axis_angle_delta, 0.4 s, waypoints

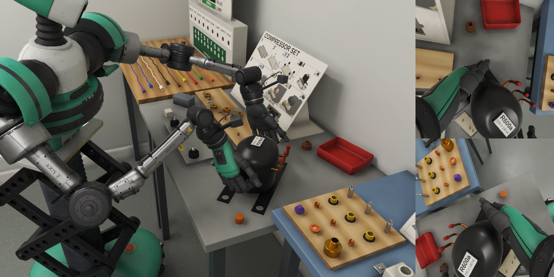R 595 13 890, 59 62 -52, 11 -70 -71, 0, tips 65 96 80, 24 81 104, 4 83 111, -13 78 105, -31 68 91. L 614 120 890, 11 -82 -56, -40 -55 74, 0, tips 64 -95 80, 23 -80 105, 5 -84 111, -13 -78 106, -31 -69 91. Base. Camera 667 -755 1485, -21 81 -55, 97 25 -1

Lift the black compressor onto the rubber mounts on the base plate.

right position: 0.0 1.1 0.3; rotation: 0.98 -0.11 -0.15 1.0; thumb: 0.0 0.1 0.0; middle: -0.1 0.0 0.0; ring: 0.0 0.0 0.0; little: 0.0 0.0 0.0
left position: -0.5 -1.3 0.3; rotation: -0.94 0.21 -0.27 0.5; thumb: 0.0 -0.1 0.0; index: 0.0 0.0 0.0; middle: 0.0 0.0 0.0; ring: 0.0 0.0 0.0
base: 0.0 0.0 0.0
